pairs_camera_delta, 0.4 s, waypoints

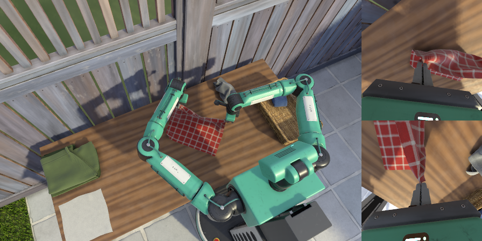R 279 -4 1493, -1 44 90, 21 -88 43, 1. L -19 -85 1502, -1 44 90, 97 23 -10, 2. Base. Camera 2326, 1 -43 -90

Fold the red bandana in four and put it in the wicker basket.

R: position x=+8 y=-16 z=+37 rotation rx=+0.4 ry=-0.2 rz=+0.1 grip=+1 | L: position x=+8 y=-16 z=+37 rotation rx=+0.2 ry=+0.0 rz=+0.0 grip=+1 | base forward=+0 left=+0 turn_left=+0.0
